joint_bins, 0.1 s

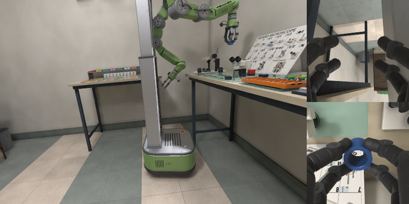R joints -29 15 57 37 122 144 52, 530 45 1068, -1 -2 -100, -17 98 -2, 13, tips 19 -14 145, 18 15 145, -18 15 145, -18 -14 146. L joints -9 -39 15 77 143 116 -126, -11 205 731, -67 8 -74, -11 -99 0, 50, tips 18 33 147, 18 -33 147, -18 -33 147, -18 33 147. Torso joints 844. Base. Camera 47 -1208 943, -13 96 -26, 99 11 -8

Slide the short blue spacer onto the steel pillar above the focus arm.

117 141 117 125 128 128 139 0 128 128 128 128 128 128 128 128 128 128 128 128 128 128 128 128 128 128 128 102 128 128 128 128 128 128 128 128 128 128 128 128 128 128 128 128
